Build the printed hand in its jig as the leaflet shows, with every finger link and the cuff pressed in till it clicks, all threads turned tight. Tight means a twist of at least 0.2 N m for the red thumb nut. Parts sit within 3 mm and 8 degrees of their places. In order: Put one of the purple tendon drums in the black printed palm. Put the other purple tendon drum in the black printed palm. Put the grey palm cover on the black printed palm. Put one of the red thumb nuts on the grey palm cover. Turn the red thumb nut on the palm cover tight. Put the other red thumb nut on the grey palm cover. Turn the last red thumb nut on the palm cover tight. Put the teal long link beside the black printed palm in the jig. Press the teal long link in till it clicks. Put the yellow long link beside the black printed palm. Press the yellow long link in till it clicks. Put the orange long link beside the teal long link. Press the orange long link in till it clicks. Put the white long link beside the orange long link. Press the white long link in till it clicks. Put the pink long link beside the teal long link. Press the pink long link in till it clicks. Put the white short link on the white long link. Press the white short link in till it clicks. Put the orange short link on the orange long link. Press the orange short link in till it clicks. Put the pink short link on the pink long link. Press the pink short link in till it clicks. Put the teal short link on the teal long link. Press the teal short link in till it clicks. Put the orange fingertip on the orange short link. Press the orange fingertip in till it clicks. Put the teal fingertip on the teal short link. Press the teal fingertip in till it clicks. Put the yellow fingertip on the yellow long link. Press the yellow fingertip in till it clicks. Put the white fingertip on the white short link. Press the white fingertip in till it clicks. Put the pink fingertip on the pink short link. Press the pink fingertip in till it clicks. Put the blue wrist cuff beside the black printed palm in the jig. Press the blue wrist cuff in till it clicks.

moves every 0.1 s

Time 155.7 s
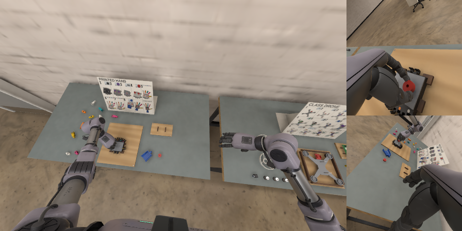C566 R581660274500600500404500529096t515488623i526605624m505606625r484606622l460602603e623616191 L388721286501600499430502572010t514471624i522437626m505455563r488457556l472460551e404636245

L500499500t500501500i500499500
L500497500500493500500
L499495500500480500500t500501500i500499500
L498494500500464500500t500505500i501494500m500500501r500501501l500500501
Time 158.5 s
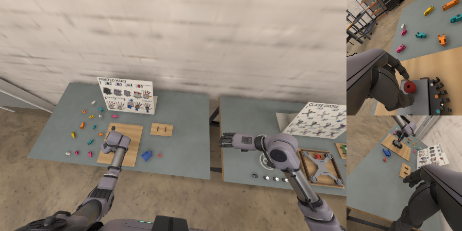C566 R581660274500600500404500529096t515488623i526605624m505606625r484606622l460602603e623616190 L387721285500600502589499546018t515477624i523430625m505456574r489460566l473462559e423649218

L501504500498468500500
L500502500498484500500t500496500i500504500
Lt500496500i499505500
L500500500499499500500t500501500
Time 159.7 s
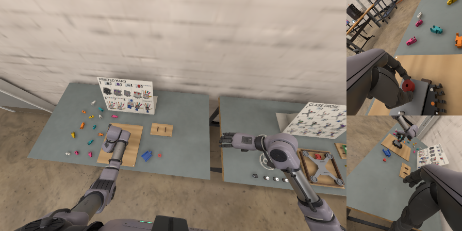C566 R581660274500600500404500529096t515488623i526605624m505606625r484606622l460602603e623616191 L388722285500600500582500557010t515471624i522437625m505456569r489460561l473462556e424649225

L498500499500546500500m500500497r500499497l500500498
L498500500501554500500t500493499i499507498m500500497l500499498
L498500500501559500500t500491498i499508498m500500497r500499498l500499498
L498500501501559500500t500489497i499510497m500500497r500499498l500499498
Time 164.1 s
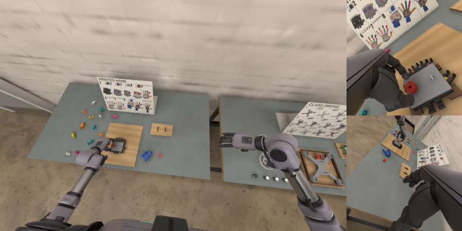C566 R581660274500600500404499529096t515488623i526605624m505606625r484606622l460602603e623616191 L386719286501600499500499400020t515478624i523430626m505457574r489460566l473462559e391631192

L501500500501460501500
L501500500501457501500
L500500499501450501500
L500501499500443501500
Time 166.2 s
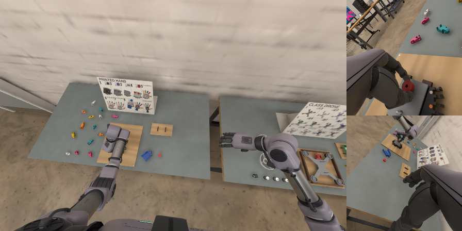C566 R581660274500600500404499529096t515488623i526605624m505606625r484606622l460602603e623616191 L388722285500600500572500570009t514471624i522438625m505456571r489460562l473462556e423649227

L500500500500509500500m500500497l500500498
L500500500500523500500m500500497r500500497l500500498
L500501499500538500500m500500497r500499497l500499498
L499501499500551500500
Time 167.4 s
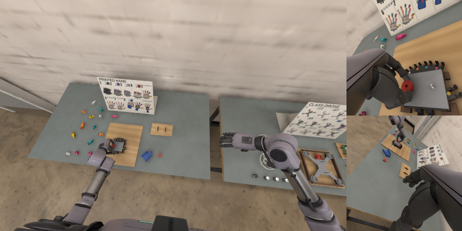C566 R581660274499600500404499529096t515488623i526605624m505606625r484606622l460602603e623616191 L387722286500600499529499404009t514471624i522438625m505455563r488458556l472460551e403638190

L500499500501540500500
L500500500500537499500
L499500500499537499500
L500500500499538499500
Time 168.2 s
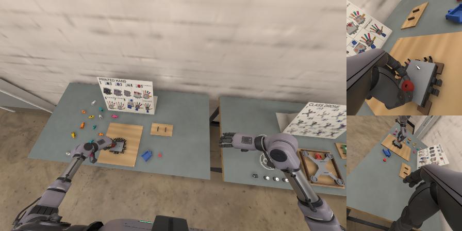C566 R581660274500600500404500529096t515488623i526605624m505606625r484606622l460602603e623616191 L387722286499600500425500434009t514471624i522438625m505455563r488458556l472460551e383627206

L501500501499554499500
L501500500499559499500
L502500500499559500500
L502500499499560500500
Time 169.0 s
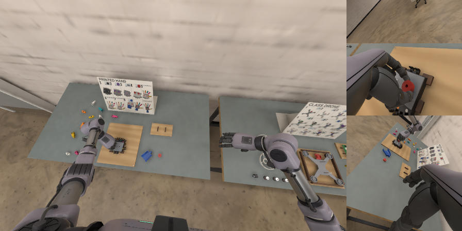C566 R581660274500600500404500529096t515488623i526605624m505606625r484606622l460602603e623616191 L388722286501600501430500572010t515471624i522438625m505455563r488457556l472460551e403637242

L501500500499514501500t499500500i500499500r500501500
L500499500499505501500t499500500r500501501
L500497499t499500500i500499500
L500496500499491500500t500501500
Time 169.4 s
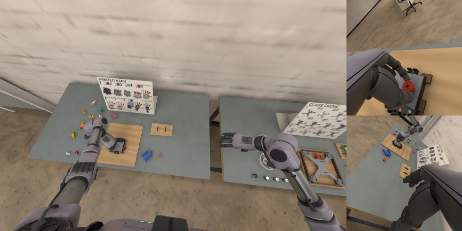C566 R581660274500600500404500529096t515488623i526605624m505606625r484606622l460602603e623616191 L388721286500600500435500576012t514473624i522436626m505455563r488458557l472460551e405637244

L499495500500478500500t500502500i500498500
L498495500500462500500t500505500i501494500m500500502r500500501l500501501
L499495500500449500500m500501506r500501505l500501504
L499497500500443500500t500502500m500500506r500501505
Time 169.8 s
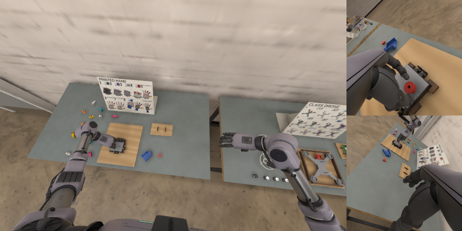C566 R581660274499600500404499529096t515488623i526605624m505606625r484606622l460602603e623616191 L388720286499600499404499527019t514477624i522431626m505456567r488459559l473461554e395635234

L499498500501440500500m500500506r500501506l500501505
L499499500501440499500t501500500m500500506r500501505l500501504
L499500499502440499500l500501504
L499500499502444499500
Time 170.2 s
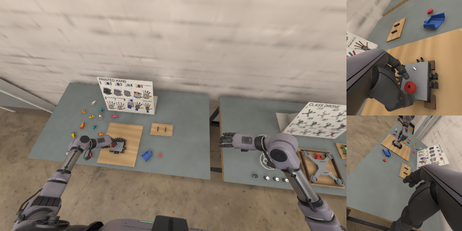C566 R581660274499600500404499529096t515488623i526605624m505606625r484606622l460602603e623616191 L387720286499600499416498445019t515477624i523430626m505456573r489460565l473462559e383627213

L500500498502451499500r500500501
L499500499501456500500
L500500500501459500500
L501499500502461500500
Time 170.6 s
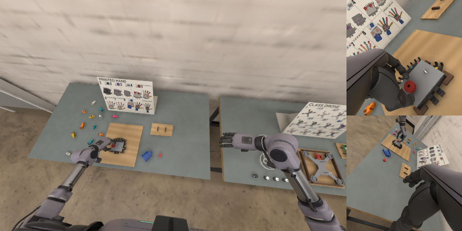C566 R581660274500600500404499529096t515488623i526605624m505606625r484606622l460602603e623616191 L387719286500600498465498406019t515477624i523430626m505456574r489460566l473462560e384626198

L501499500502463501500
L501500500501462501500
L502500500501460501500
L501500500501460501500
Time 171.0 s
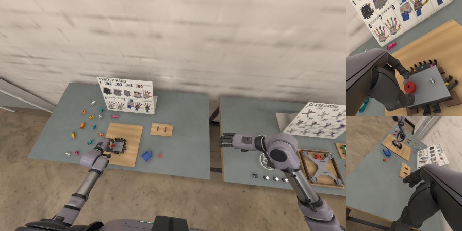C566 R581660274500600500404500529096t515488623i526605624m505606625r484606622l460602603e623616191 L387719285501600499519499402019t515477624i523430626m505456574r489460566l473462560e395633190

L501500499501454501500
L501501500501447501500
L501501499501442501500
L501500500500440501500
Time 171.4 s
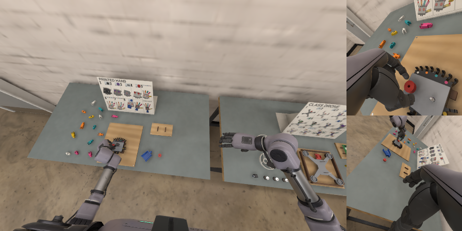C566 R581660274500600500404500529096t515488623i526605624m505606625r484606622l460602603e623616191 L387720285501600500581499442019t515477624i523430626m505456574r489460566l473462560e410642192

L501499500499439501500
L501500501499439502500
L502502500499440502500
L502505500499441501500i500501500
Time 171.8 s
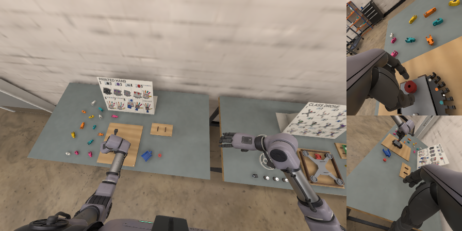C566 R581660274500600500404500529096t515488623i526605624m505606625r484606622l460602603e623616191 L388720285501600501597499526019t515477624i523430626m505456574r489460566l473462560e422649209

L501506501499448500500t500496500i500504500
L501505501498459500500t500495500i500505500
L501502499498474501500i500505500
L501500500499489501500t500496500i500505500
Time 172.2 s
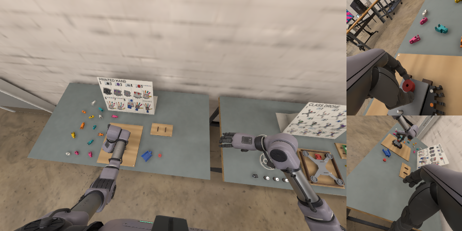C566 R581660274500600500404500529096t515488623i526605624m505606625r484606622l460602603e623616190 L388722285500600500572500569012t515473624i522435626m505456574r489460566l473462560e424649226

Lt500496500i500505500
Li500501500
Lt500497499i500504498
Lt500492498i499510497m500500498r500500498l500500498
Lt501487496i499515495m500500497r500500497
Lm500500497l500500497
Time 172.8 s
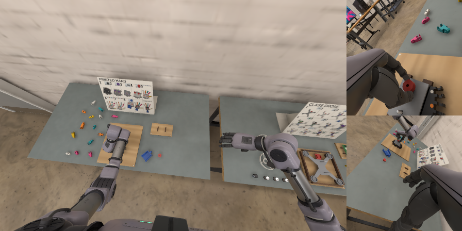C566 R581660274500600500404499529096t515488623i526605624m505606625r484606622l460602603e623616191 L388722285500600500572500570009t515471624i522437625m505456572r489460564l473462558e424649227

L500500500t502486496i499514495m500500497r500500497
L500500500500509500500m500500497r500500497l500500498
L499500500500522500500m500500497l500500498
L499501499500537499500m500500497r500500497l500500498
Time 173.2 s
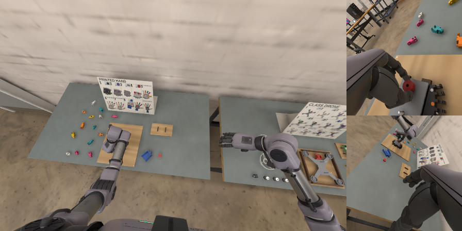C566 R581660274500600500404500529096t515488623i526605624m505606625r484606622l460602603e623616191 L388722285500600500581500559009t515471624i522438625m505456568r489460561l473462556e424649223

L498500499500550499500
L498500499500558500500m500500497r500499497l500499498
L498500499501559501500
L499500500501558500500
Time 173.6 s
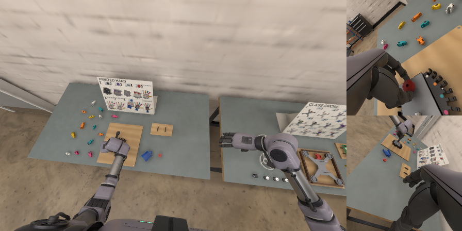C566 R581660274500600500404499529096t515488623i526605624m505606625r484606622l460602603e623616191 L387722285500600499599500486009t515471624i522438625m505456565r488459557l473462553e420648204

L499500500501558500500m500499498r500499499l500499498
L499500501501559499500
L499500501501559499500
L499500501501554499500m500500499r500499499l500499499
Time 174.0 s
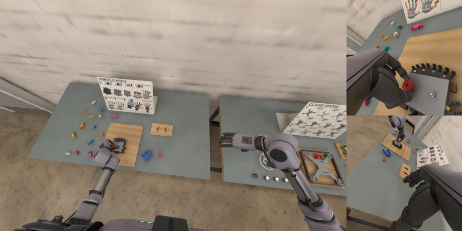C566 R581660274499600500404499529096t515488623i526605624m505606625r484606622l460602603e623616191 L387722286500600499555499417009t514470624i522438625m505455563r488458557l472461551e406640191

L500500501501545499500
L500500501501540499500
L500500501500538499500
L500500500500537500500
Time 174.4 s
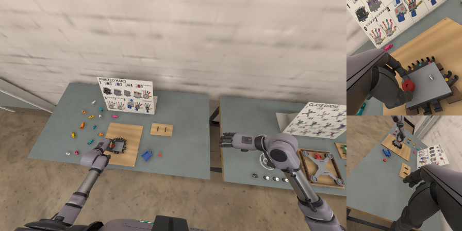C566 R581660274500600500404499529096t515488623i526605624m505606625r484606622l460602603e623616191 L386722286500600500497500400009t514470624i522438625m505455563r488457556l472460551e394633192

L500500500500537500500
L500501500500538499500
L501500501499539499500
L501500501499541499500
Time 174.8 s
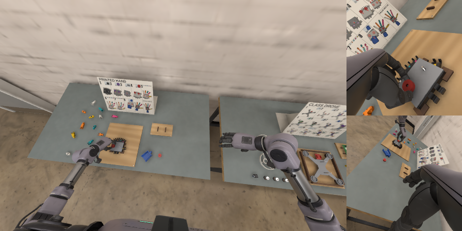C566 R581660274500600500404499529096t515488623i526605624m505606625r484606622l460602603e623616191 L387722286499600500446500416009t515470624i522438625m505455563r488457556l472460551e384627202

L502500501499547499500
L502500501500554499500
L502500500500557499500
L503500500499558499500
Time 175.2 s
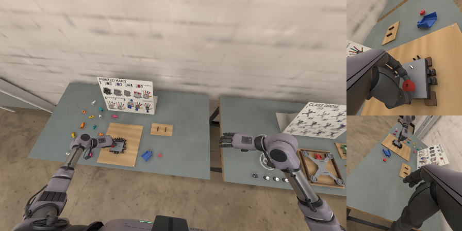C566 R581660274500600500404500529096t515488623i526605624m505606625r484606622l460602603e623616191 L387722287500600501404500474009t515470624i522438625m505455563r488457556l472460551e386630220

L503500500498552500500
L502500500498541500500t503488497i499513496
L501500499499527500500t501494499i499506499
L501500499499515500500t499500500i500499500
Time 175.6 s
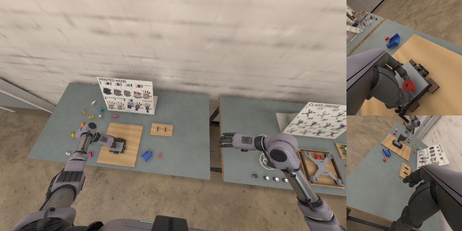C566 R581660274500600500404500529096t515488623i526605624m505606625r484606622l460602603e623616190 L388722287500600501405500532010t515471624i522437626m505455563r488457556l472460551e396635235

L500499499t499500500
L501498500t500501500
L500496500499491500500i500499500
L499495500500478500500t500502500i500498500
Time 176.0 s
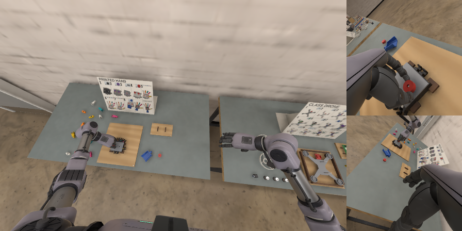C566 R581660274500600500404500529096t515488623i526605624m505606625r484606622l460602603e623616191 L388721287500600500406500533013t514473624i522436626m505455563r488457556l472460551e396635235

L497495500500463500500t500505500i500495500m500500502r500501502l500501501
L497496499500451500500t500504500i500495500m500501506r500501505l500501504
L498497499500443500500m500502507r500501505l501503505
L499498499501441499500m500501507r500501506l501502506
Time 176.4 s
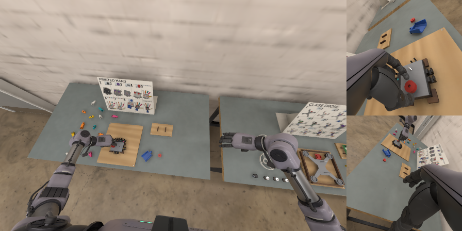C566 R581660274499600500404499529096t515488623i526605624m505606625r484606622l460602603e623616191 L387720287499600499405499469019t514477624i522430626m505456568r488459560l473461554e385629218

L499499499502446499500m500500506r500501505
L499500499501453500500r500501504l500500503
L499500499501457500500r500501503
L500500499502459500500t501500500m500500501
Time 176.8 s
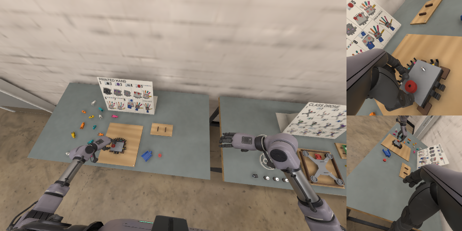C566 R581660274499600500404499529096t515488623i526605624m505606625r484606622l460602603e623616191 L386720286500600498449498414019t514477624i523430626m505457573r489460565l473463559e382625201

L500500499502461500500r500500501l500500501
L501499500502462500500
L501499500501462501500
L501500499501461501500
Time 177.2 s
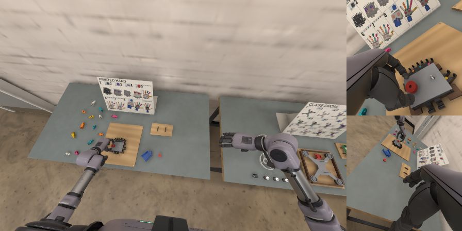C566 R581660274500600500404499529096t515488623i526605624m505606625r484606622l460602603e623616191 L386719286501600499502499400019t515477624i523430626m505457574r489460566l473463559e392632191

L501501499501460501500
L501501499500455501500
L501500500500447501500
L501500500500443501500
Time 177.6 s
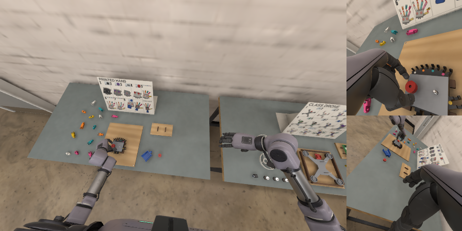C566 R581660274500600500404500529096t515488623i526605624m505606625r484606622l460602603e623616191 L386720285501600499555499416019t515477624i523430626m505457574r489460566l473463559e406640191

L502500499500441501500
L502500499500440501500
L502501500499441501500
L502503501498440501500
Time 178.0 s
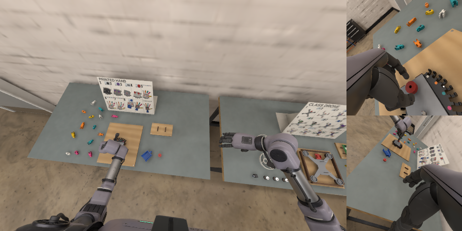C566 R581660274500600500404500529096t515488623i526605624m505606625r484606622l460602603e623616191 L387720285502600501600499497019t515477624i523430626m505457574r489460566l473463559e420648205

L503505501498443501500t500499500i500501500
L502505501498451501500t500496500i500505500
L502504501498461501500t500495500
L501502500499476500500t500495500i500505500
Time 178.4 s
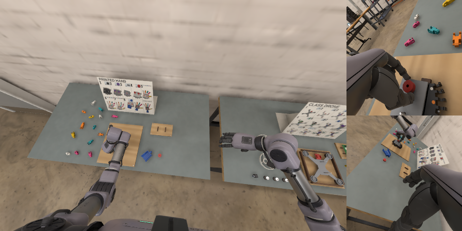C566 R581660274500600500404500529096t515488623i526605624m505606625r484606622l460602603e623616190 L388722285500600501578499563014t515474624i522433626m505457574r489460566l473463559e424649224

L500501500499490500500t500496500i500506500
Lt500499500i500501500
Lt500495499i499505499r500500499
Lt501489497i499509496m500500497r500500497l500500498
Lt502485496i499514495
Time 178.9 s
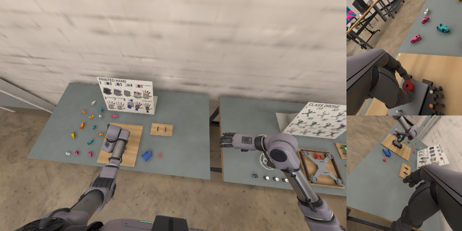C566 R581660274500600500404500529096t515488623i526605624m505606625r484606622l460602603e623616191 L388722285500600500572500570011t515472624i522436626m505457573r489460565l473463559e423649227

Lm500500497r500500497l500500497
Lt502485496i499514496m500500497r500500497
L500500499500501500500m500500497l500500498
L500500499500511500500m500500497r500500497l500500498
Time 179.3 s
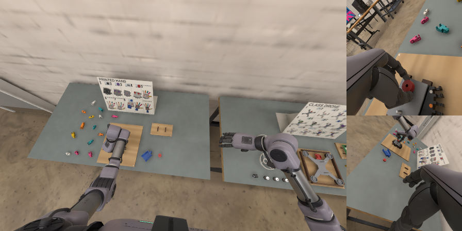C566 R581660274500600500404499529096t515488623i526605624m505606625r484606622l460602603e623616191 L388722285500600500573500568010t514471624i522437626m505457569r489460561l473463556e423649227

L500500499500524500500m500500497r500500497l500500498
L499500499500538500500
L498501500500550500500m500500497r500499497l500499498
L498501499501557500500
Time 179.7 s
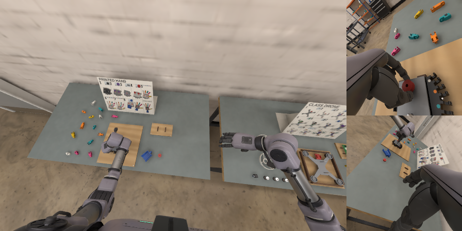C566 R581660274500600500404499529096t515488623i526605624m505606625r484606622l460602603e623616191 L387722285500600499599500515010t514471624i522437626m505457565r488459557l473462554e423650214

L499500499501558500500
L499500500501559500500t503486496m500499498r500499499l500499498
L499500501501559500500
L499500501501558499500
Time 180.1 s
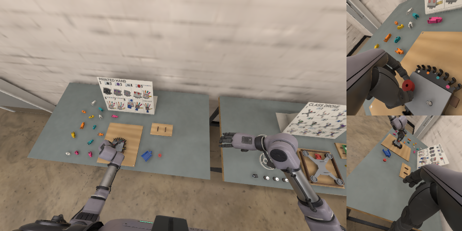C566 R581660274499600500404499529096t515488623i526605624m505606625r484606622l460602603e623616191 L387722285500600499577500436010t515471624i522437626m505456563r488458556l473461551e414645195

L499500501501559499500
L500500501501553499500t501486496r500499500l500499499
L500500501501544499500
L500500501501539499500
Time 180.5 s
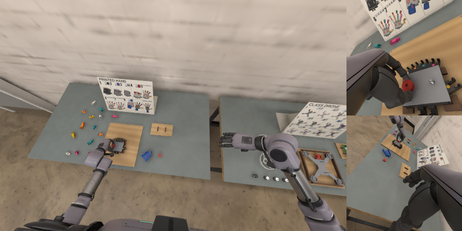C566 R581660274499600500404499529096t515488623i526605624m505606625r484606622l460602603e623616191 L387722286500600500516500401010t515471624i522437626m505456563r488457556l472460551e400636191

L500500501500538499500
L500500501500537500500
L500500501500536500500
L500501500499538499500
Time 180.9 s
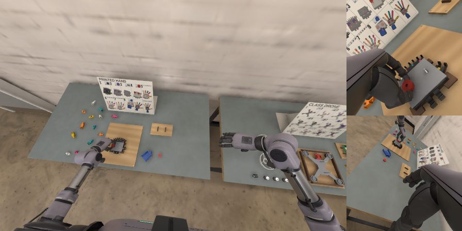C566 R581660274500600500404499529096t515488623i526605624m505606625r484606622l460602603e623616191 L387723286499600500463500407010t515471624i522437626m505456563r488457556l472460550e388630196

L500501500499540499500
L501500501500541499500
L502500501499547499500
L502500501499554499500
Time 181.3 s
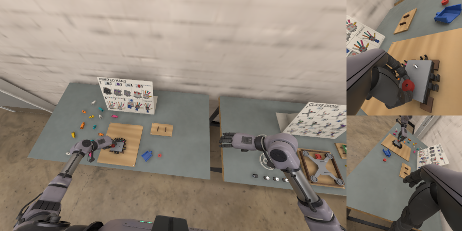C566 R581660274500600500404500529096t515488623i526605624m505606625r484606622l460602603e623616191 L387722286499600500415499448010t515471624i522437626m505456563r488457556l472460550e383628210

L502500501499558499500
L502500500499559499500
L502500499498559500500
L502500499498558501500
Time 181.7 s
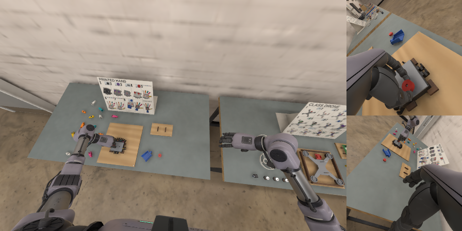C566 R581660274500600500404500529096t515488623i526605624m505606625r484606622l460602603e623616190 L388723286500600502402500519010t515471624i522437626m505456563r488457556l472460550e393634231

L502500499498551501500
L502500499498541500500t502488497i499513496
L502500499498527500500t501494499i499506499
L501500499499514501500t500500499i500499500
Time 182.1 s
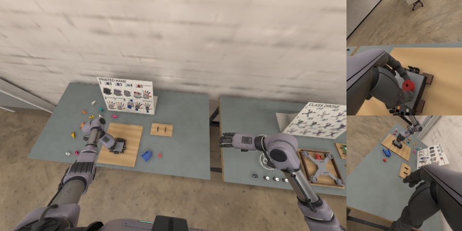C566 R581660274500600500404500529096t515488623i526605624m505606625r484606622l460602603e623616191 L388722286501600500431501573011t515471624i522436626m505456563r488457556l472460550e404637244

L500499499t499500500
L500498499t499500500
L500496500499491500500t500501500i500499500
L500495501499478500500t500501500i500498500
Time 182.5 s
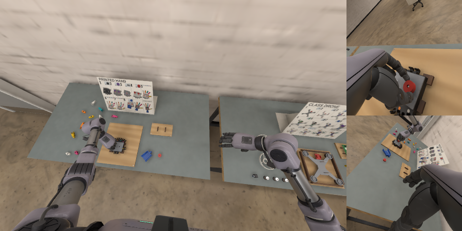C566 R581660274500600500404500529096t515488623i526605624m505606625r484606622l460602603e623616191 L388721286500600500427501568014t514473624i522435626m505456563r488457556l472460550e404637243

L498495501500462501500t501505500i501494500m500500502r500501501l500501501
L498495500500449500500t501505500i501495500m500501506r500501505l500501504
L498497499501444499500t500503500i500497500m500502507l501502507
L498498500501440499500t500501500m500501507r500501505l500501507
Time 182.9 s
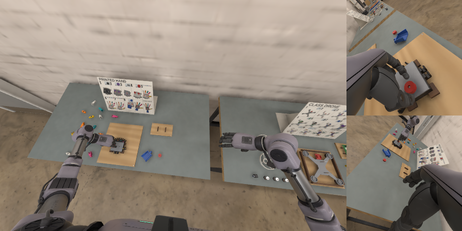C566 R581660274499600500404499529096t515488623i526605624m505606625r484606622l460602603e623616191 L388720286499600500400499502019t515478624i523430626m505457569r488458561l473462556e391633229

L498499500501441499500m500500505r500501505
L499499500501441499500m500499504l500500502
L499500499501445499500r500501503
L499500498501452500500l500501501
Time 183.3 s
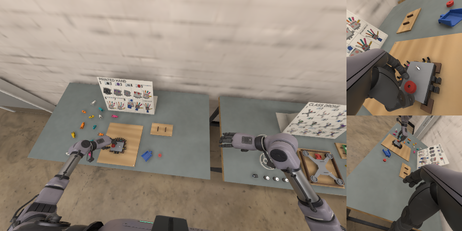C566 R581660274499600500404499529096t515488623i526605624m505606625r484606622l460602603e623616191 L387720286500600498429499429020t515478624i523430626m505456574r489460565l473462559e381626208

L499500499501456500500
L500500500502459500500r500500501
L501500500502461500500
L501499500502461500500
